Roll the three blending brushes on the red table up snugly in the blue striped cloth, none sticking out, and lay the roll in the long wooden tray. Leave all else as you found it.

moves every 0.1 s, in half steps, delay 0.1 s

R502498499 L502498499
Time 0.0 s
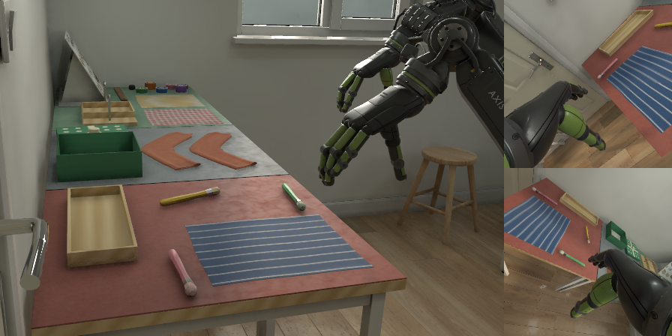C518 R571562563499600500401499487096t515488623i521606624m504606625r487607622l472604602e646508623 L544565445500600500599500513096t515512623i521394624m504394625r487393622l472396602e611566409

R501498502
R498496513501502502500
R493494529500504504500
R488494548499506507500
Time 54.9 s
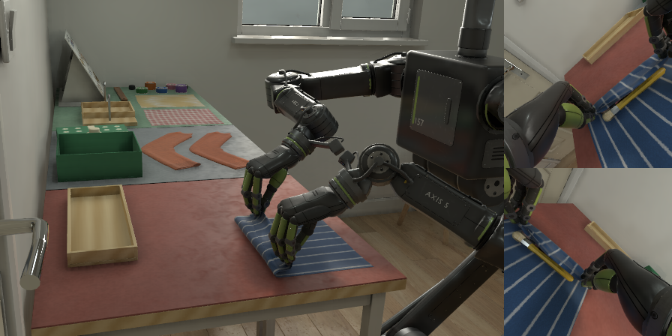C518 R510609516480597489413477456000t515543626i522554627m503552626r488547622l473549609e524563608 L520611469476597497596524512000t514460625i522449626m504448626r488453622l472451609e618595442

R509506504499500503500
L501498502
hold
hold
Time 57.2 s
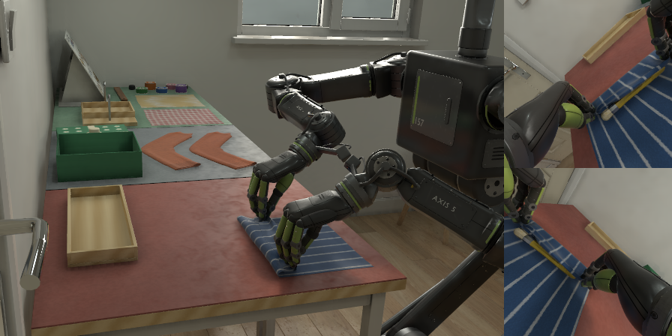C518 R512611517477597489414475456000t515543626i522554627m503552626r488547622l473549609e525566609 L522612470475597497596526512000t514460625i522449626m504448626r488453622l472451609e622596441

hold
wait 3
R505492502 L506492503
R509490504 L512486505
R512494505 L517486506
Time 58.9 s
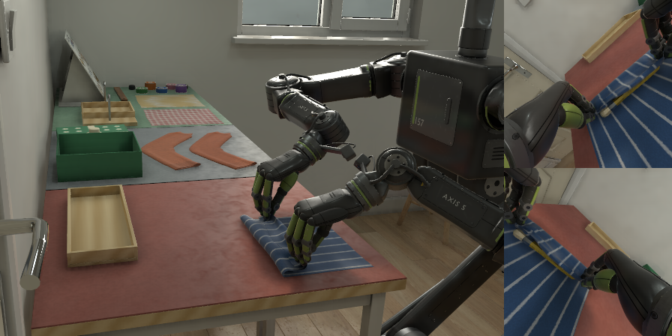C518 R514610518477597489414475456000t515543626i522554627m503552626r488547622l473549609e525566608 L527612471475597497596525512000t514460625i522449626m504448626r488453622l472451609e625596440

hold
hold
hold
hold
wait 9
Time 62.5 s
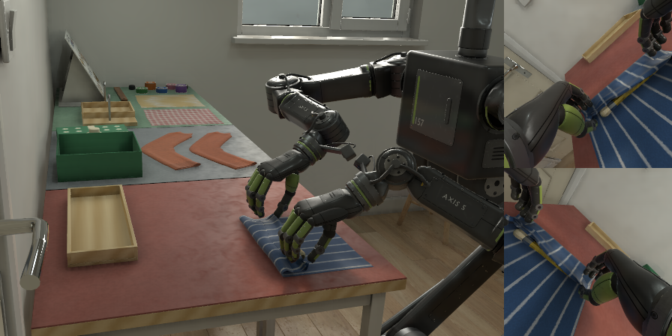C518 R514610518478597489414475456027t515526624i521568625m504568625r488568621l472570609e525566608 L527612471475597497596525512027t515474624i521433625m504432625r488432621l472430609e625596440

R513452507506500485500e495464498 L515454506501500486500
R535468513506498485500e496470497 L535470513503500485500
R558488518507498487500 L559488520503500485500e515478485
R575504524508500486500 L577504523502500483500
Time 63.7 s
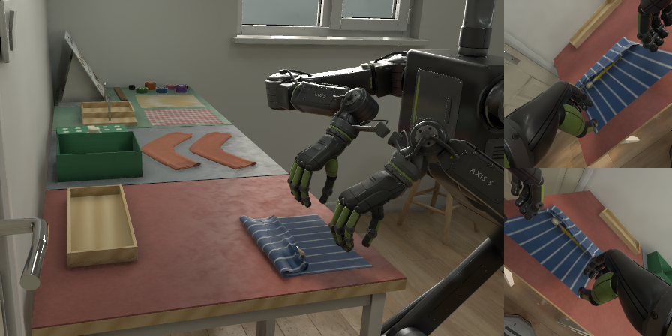C518 R539606526498600499411498454027t515526624i521568625m504567625r488568621l472570609e525563606 L552608478498600500599503512027t515474624i521433625m504432625r488432621l472430609e631588435

R496510497 L502510499502502499500
R494522497501502502500 L500520496
R495526498 L500522496
R497524502 L500522500
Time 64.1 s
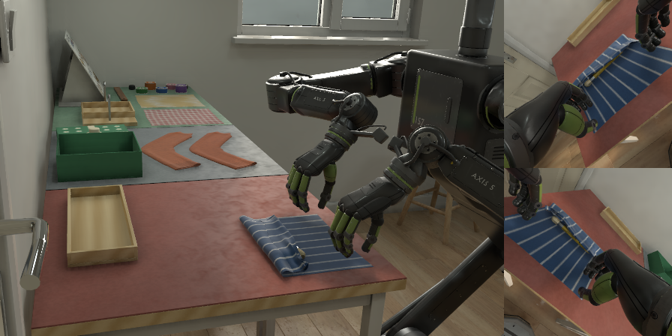C518 R538609525498600499411498455027t515526624i521568625m504567625r488568621l472570609e525564605 L552611477498600500599502512027t515474624i521433625m504432625r488432621l472430609e633588435

R500524504e500506504 L502522503
R502522503 L502520503
R501512502 L501512502
hold
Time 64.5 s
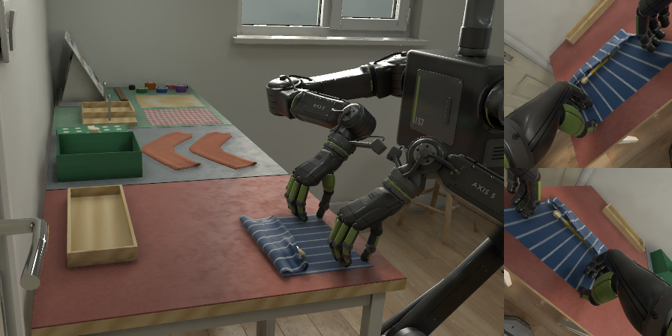C518 R537614525497600499411497455026t515526624i521568625m504567625r488568621l472570609e525566605 L552615477498600500599502511027t515474624i521433625m504432625r488432621l472430609e635589435

hold
hold
R496504500t500504500i500496500m500495500r500495500l500495500 L498504501t500496500i500505500m500505500r500505500l500505500
R493506499 L494504501
R493506499i500496500m500495500r500495500l500495500 L493504499t500495500i500505500m500505500r500505500l500505500
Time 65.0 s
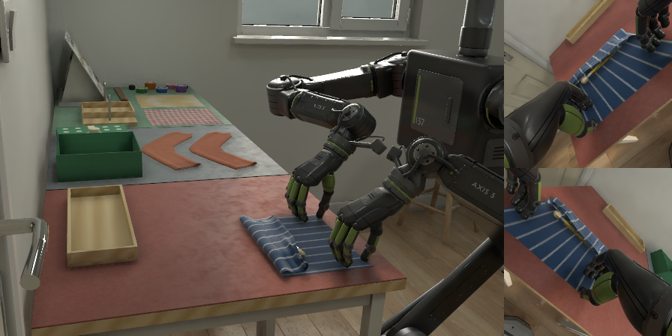C518 R537614525498600499411497455024t515527624i521566625m504565626r488566621l472567609e525567605 L551615477498600500599502511023t515473624i521435625m504435625r488434622l472432609e635589436

R493506499t501505500i500496500m500495500r500495500l500495500 L493504499t500496500i500505500m500505500r500505500l500505500
R493506499i500496500m500495500r500495500l500495500 L493504499t500496500i500505500m500505500r500505500l500505500
R493506499t501505500i500496500m500494500r500495500l500495500 L493504499t500496500i500505500m500505500r500505500l500505500
R493506499t500506500i500495500m500494500r500495500l500495500 L493504499t500496500i500506500m500505500r500505500l500505500
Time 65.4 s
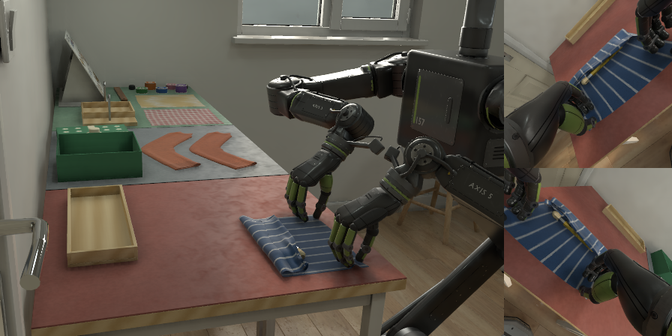C518 R536614524498600499411498455015t515530625i521561625m504558626r488559622l472561609e525567605 L550615477498600500599502512012t515469624i521441626m504441625r488441622l472439609e634590436

R491506500t500506500i500495500m500494500r500495500l500495500 L493504499t500496500i500506500m500505500r500505500l500505500
R491506500t500506500i500495500m500494500r500495500l500495500 L493504499t500496500i500506500m500505500r500505500l500505500
Rt500507500i500495500m500494500r500495500l501495500 L494504501t500496500i500506499m500505500r500505500l501505500
R494508501t500507499i500495500m500495499r500495500l501495500 L494504501t500496500i500506498m500505500r500505500l501505500
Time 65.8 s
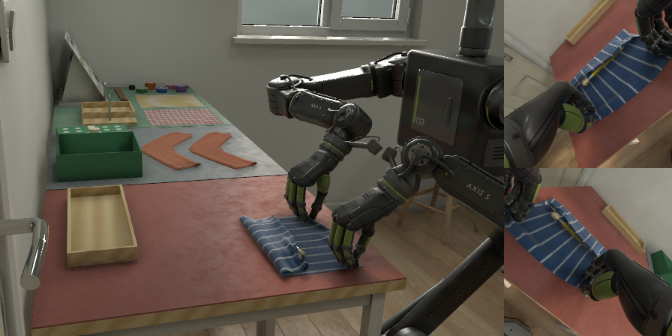C518 R535614523498600499411498455004t515534625i521555625m504551626r488553622l472555609e525566605 L549615477498600500599502512001t515464624i521448626m504447625r488447622l472445609e633590436

R491508500t500508499i500495499r500495500l500495500 L494504501t500495500m500505500r500505500l500505500
Rt501508500i500494499r500496500 L496504500t500494500i500503499r500504500l500504500
Rt501507500l500498500 Lt501496499i500501500m500501499
Rt501508499m500499500 Lt501490496i499505498m500503498
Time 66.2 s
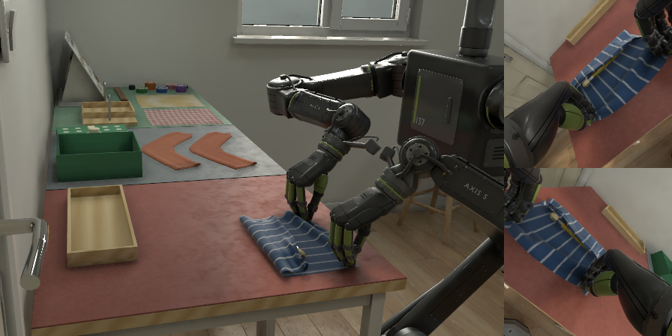C518 R534614523498600499411497455000t515539626i521550626m504548625r488548622l472549609e525566606 L548615477498600500599502512000t515463625i521450625m504452626r488452622l472451609e632590436

R499508503t501510497i500495499m500497500 Lt502484495i499509497m500505498
Rt501516494i499493497m500496498 Lt502482494i499509496m501506498
Rt502520493i499491496m500495497
hold
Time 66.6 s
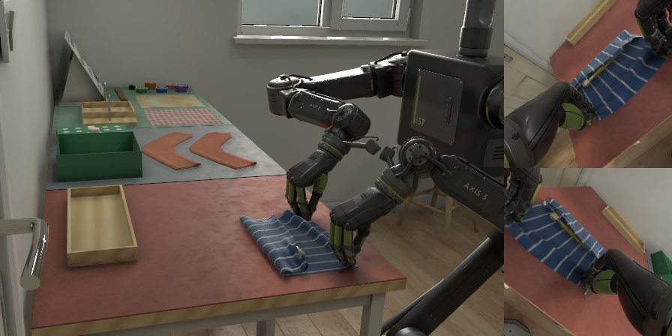C518 R534614523498600499411497455000t514542625i521549625m504547626r488547622l472549609e525566606 L548615477498600500599502512000t515462625i521450625m504452626r488453622l472451609e632590436

hold
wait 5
R500506504t503516494i498491497m501496498r500501500l500501500
R503506505t502507497i499499499m500503499r499507501l499506501
R505506504t501491499i500510501m500513500r499517502l499515501
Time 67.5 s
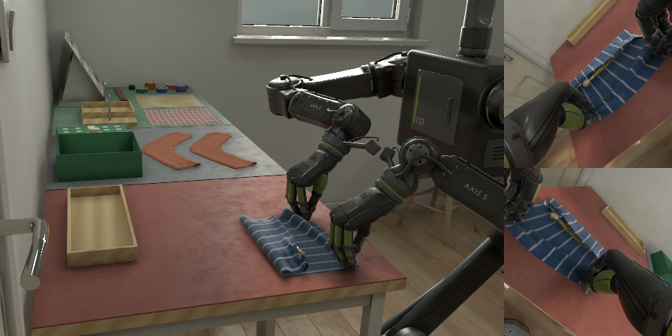C518 R534614523497600499411497455000t514544625i522551626m503548626r488548622l472550609e525566606 L548615476498600500599502512000t515461625i521450625m505452626r488453622l472451609e632590436

R505506504t501483500i500517501m500515500r500518500l500517500
R507504505t501480500i500515500m501514500
R507504505t501482500i500516499m501510500r501507499l501506499
R506504506t500486500i499511499l501504499
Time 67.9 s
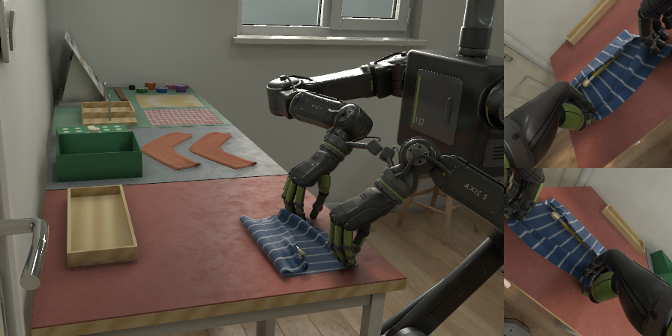C518 R535614524497600499411497455019t515531624i521564626m504564625r487566622l472567610e525567605 L548615476498600500599502512000t515461625i521450625m505452626r488453622l472451609e632590436

R506504506t500489500i499506499
R507504505i500498500l500502500
R507502505i500496501
R507502505t500497501
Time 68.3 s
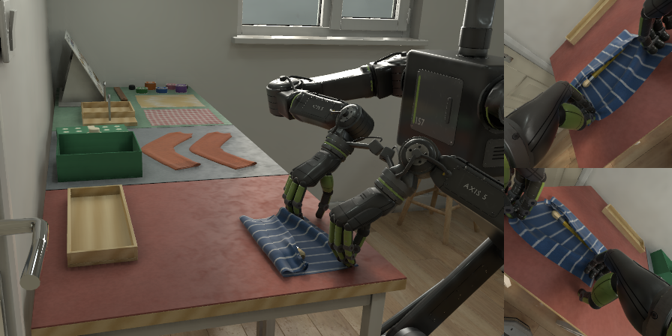C518 R536614524497600499411497455033t515521623i521570625m504568625r488569622l473570609e525567605 L548615476498600500599502512000t515461625i521450625m505452626r488453622l472451609e632590436

R507502505t500499502
Rt500503501m500499500r500495500l500495500
R504504503t500509499i500496499m500497500
Rt501515497i500492498m500495499r500495500l500495500
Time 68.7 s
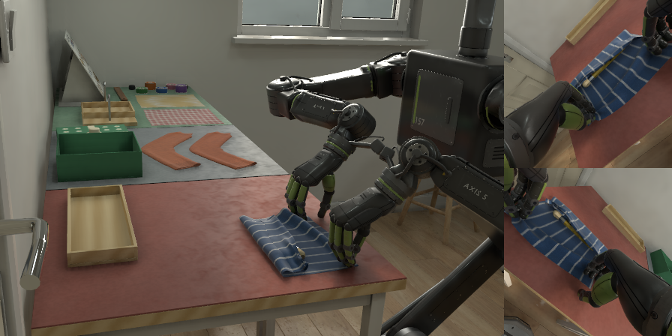C518 R537614525498600499411497455031t515522624i521568626m504567625r488566622l472568609e525567605 L548615477498600500599502512000t515461625i521450625m505452626r488453622l472451609e632590436

Rm500495499r500497500l500497500
Rt501510498i500495499m500496499r500497500l500497500
Rt499492502i500507501m500505501r500505500l500506500
Rt499490503i501509502m500507502
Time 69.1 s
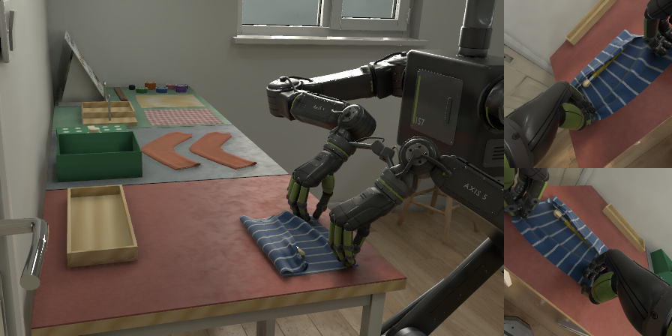C518 R537614525497600499411497455010t516536621i521560624m504562624r488562622l472563609e525567605 L548615476498600500599502512000t515461625i521450625m505452626r488453622l472451609e632590436

Ri501510503m500508502
Rt499493502i501506501m500505501
Rt500493502i500504501
hold
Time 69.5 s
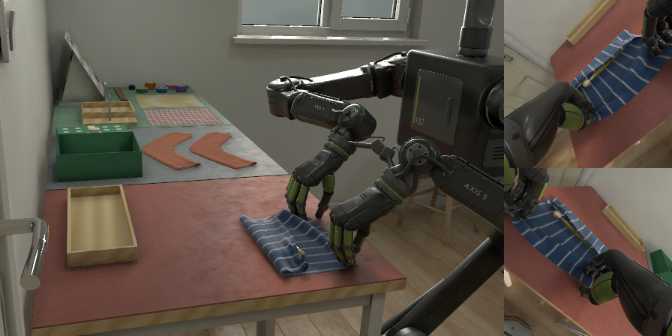C518 R537614525497600499411497455026t515529624i521570626m504570626r488568622l472570609e525567605 L548615476498600500599502512000t515461625i521450625m505452626r488453622l472451609e632590436

Rt500493501i500499500m500499500
Ri500496499m500498500
Rt500490501i500498499m500499500r500503499l500502500
R505504504t500490501
R513504507t500490501r500502500
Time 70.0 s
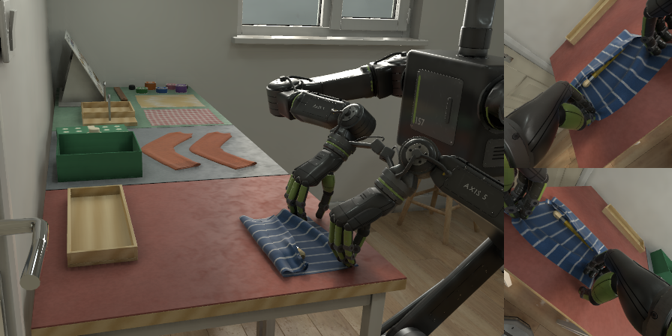C518 R537614525497600499411497455028t515526624i521569625m504569626r488569621l472571609e525567605 L548615476498600500599502512000t515461625i521450625m505452626r488453622l472451609e632590436

R517506506
R518506508
R518506508
R518506508
